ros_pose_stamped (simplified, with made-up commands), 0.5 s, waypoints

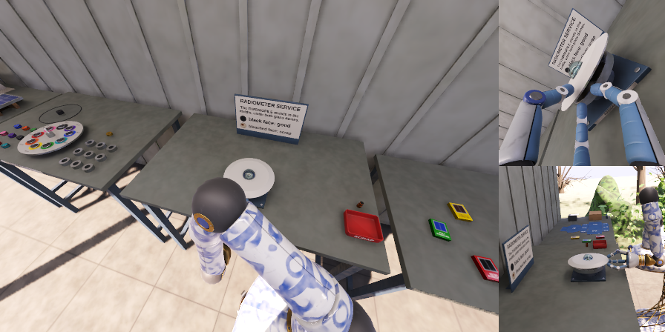R 352 310 76, 100 -1 1, 1 -2 -100, 30, tips 0 -22 147, 20 12 147, -20 12 147. Base. Head 17 48. Camera 15 174 672, 64 19 -74, 29 -96 0
pose: {position: {x: 0.3522, y: 0.3097, z: 0.0765}, orientation: {x: -0.499, y: 0.494, z: -0.509, w: 0.497}}
gripper: {position: 0.0303}
thumb: {thumb_x: 0.0000, thumb_y: -0.0225, thumb_z: 0.1470}
index: {index_x: 0.0205, index_y: 0.0118, index_z: 0.1469}
middle: {middle_x: -0.0201, middle_y: 0.0116, middle_z: 0.1469}
base: {forward: 0.0000, left: 0.0000, turn_left: 0.000}
head: {pan: 0.289, tilt: 0.839}

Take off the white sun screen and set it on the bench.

pose: {position: {x: 0.3862, y: 0.3094, z: 0.0869}, orientation: {x: -0.500, y: 0.495, z: -0.508, w: 0.497}}
gripper: {position: 0.0098}
thumb: {thumb_x: 0.0000, thumb_y: -0.0109, thumb_z: 0.1470}
index: {index_x: 0.0113, index_y: 0.0063, index_z: 0.1470}
middle: {middle_x: -0.0109, middle_y: 0.0062, middle_z: 0.1470}
base: {forward: -0.0001, left: 0.0001, turn_left: 0.000}
head: {pan: 0.287, tilt: 0.839}
